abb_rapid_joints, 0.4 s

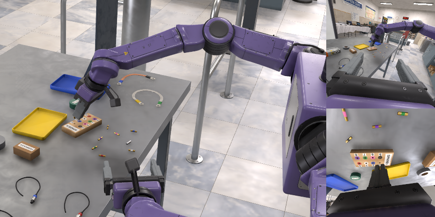R joints 103 8 48 47 92 64 -147, 739 -148 60, 41 -9 -91, 23 97 1, 4. L joints 126 94 44 109 13 -62 99, 481 279 197, 35 -93 -7, -93 -36 1, 94. Torso joints 720. Camera 285 1258 894, 12 -87 -48, -98 -18 9
T_ROB_R: MoveAbsJ [103.4,7.7,48.2,47.0,92.0,64.0,-146.9], vmax, fine, tool0;
T_ROB_R: g_MoveTo 3.7;
T_ROB_L: MoveAbsJ [125.7,94.2,44.0,108.9,12.7,-61.9,98.9], vmax, fine, tool0;
T_ROB_L: g_MoveTo 94.0;
Set_torso [719.6];

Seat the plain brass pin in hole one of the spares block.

T_ROB_R: MoveAbsJ [103.1,7.2,47.8,46.6,91.5,64.0,-147.1], vmax, fine, tool0;
T_ROB_R: g_MoveTo 0.0;
T_ROB_L: MoveAbsJ [125.7,94.2,44.0,108.9,12.8,-62.0,98.9], vmax, fine, tool0;
